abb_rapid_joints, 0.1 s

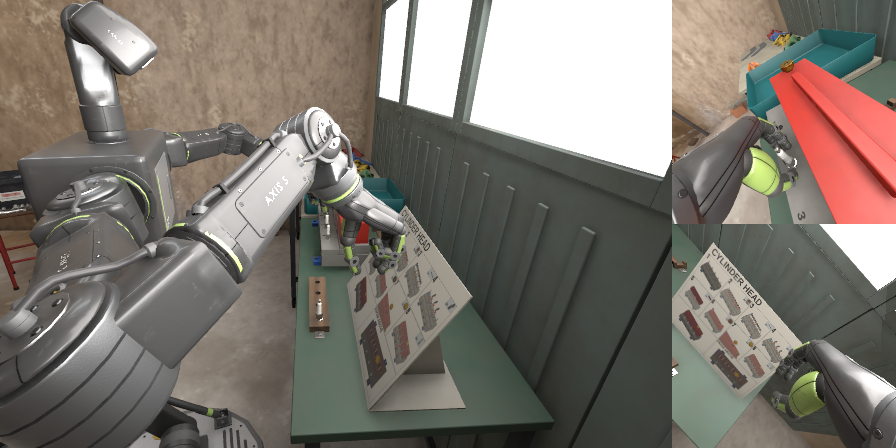R joints 103 81 -77 125 81 -84 44, 412 -326 1136, -1 0 -100, 100 1 -1, 25, tips 15 27 124, 24 67 126, 6 67 125, -10 40 66, -21 39 60. L joints 91 50 -110 85 51 -79 124, 583 406 927, 20 0 -98, -26 -96 -5, 30, tips 15 -24 124, 23 -69 125, 6 -69 125, -10 -39 64, -21 -39 58. Torso joints 448. Base. Camera 204 -732 1403, 32 86 -40, 94 -34 3
T_ROB_R: MoveAbsJ [103.3,80.6,-76.8,124.7,81.3,-83.9,43.8], vmax, fine, tool0;
T_ROB_R: g_MoveTo 24.7;
T_ROB_R: Set_thumb [14.7,27.0,124.2];
T_ROB_R: Set_index [24.1,66.8,125.6];
T_ROB_R: Set_middle [6.1,66.6,125.4];
T_ROB_R: Set_ring [-9.9,39.9,65.9];
T_ROB_R: Set_little [-21.2,38.8,59.6];
T_ROB_L: MoveAbsJ [91.5,49.9,-110.1,84.7,50.7,-79.3,123.8], vmax, fine, tool0;
T_ROB_L: g_MoveTo 30.4;
T_ROB_L: Set_thumb [15.3,-23.9,123.9];
T_ROB_L: Set_index [23.5,-69.2,125.1];
T_ROB_L: Set_middle [6.1,-69.4,124.8];
T_ROB_L: Set_ring [-9.7,-39.3,63.7];
T_ROB_L: Set_little [-21.2,-39.5,58.3];
Set_torso [447.6];
Set_base [0.0,0.0,0.0];

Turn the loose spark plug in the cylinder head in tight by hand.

T_ROB_R: g_MoveTo 24.9;
T_ROB_R: Set_thumb [14.6,27.1,124.2];
T_ROB_R: Set_index [24.2,67.1,125.6];
T_ROB_R: Set_middle [6.1,67.1,125.5];
T_ROB_R: Set_ring [-10.0,39.9,65.7];
T_ROB_R: Set_little [-20.9,38.8,59.6];
T_ROB_L: MoveAbsJ [91.3,50.1,-109.9,84.4,50.9,-78.5,123.7], vmax, fine, tool0;
T_ROB_L: g_MoveTo 29.9;
T_ROB_L: Set_thumb [15.2,-24.6,124.1];
T_ROB_L: Set_index [23.5,-70.1,125.1];
T_ROB_L: Set_middle [6.0,-69.9,124.9];
T_ROB_L: Set_ring [-9.7,-39.3,65.4];
T_ROB_L: Set_little [-21.1,-39.5,59.0];
Set_base [0.1,0.0,0.0];
